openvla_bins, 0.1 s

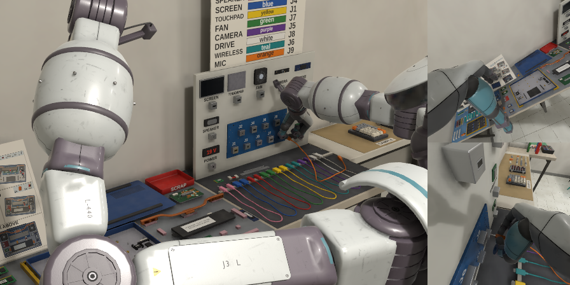R 265 -11 2205, -41 74 53, 80 1 59, 0, tips 25 45 133, 27 70 136, 9 56 78. L -247 -40 1167, -1 93 38, 63 30 -72, 119, tips 21 14 152, 30 -130 154, 6 -130 154. Base. Camera 887, 1 -93 -38

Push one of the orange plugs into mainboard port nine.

128 129 128 128 128 128 1 128 128 128 128 128 128 128 128 128 128 128 128 128 128 128 255 128 128 128 128 128 128 128 128 128 128 128 128
